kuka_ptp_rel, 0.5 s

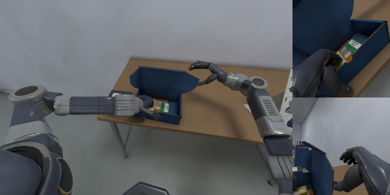R joints 37 63 -52 59 130 -63 -44, 620 -99 983, -1 86 -50, 59 41 69, 64, tips 15 7 124, 21 87 125, 4 87 126, -13 87 121, -28 89 109. L joints 46 83 -96 121 40 -70 70, 461 97 837, 13 -3 -99, -96 23 -13, 75, tips 15 -2 125, 21 -92 126, 4 -92 124, -12 -92 122, -27 -93 108. Torso joints 445. Base. Head 13 45. Camera 111 19 1309, 68 16 -71, 23 -97 0

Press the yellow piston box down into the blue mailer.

R: PTP_REL {A1 6.52, A2 -7.44, A3 -2.66, A4 15.12, A5 -2.47, A6 4.57, A7 -2.61}
R: GRIP(65.2)
L: PTP_REL {A1 0.03, A2 0.06, A3 0.08, A4 -0.03, A5 0.13, A6 0.03, A7 -0.07}
L: GRIP(74.2)
L: SET_index({index_x 1.1, index_y -0.3, index_z -1.1})
L: SET_middle({middle_x 0.3, middle_y 0.4, middle_z 0.9})
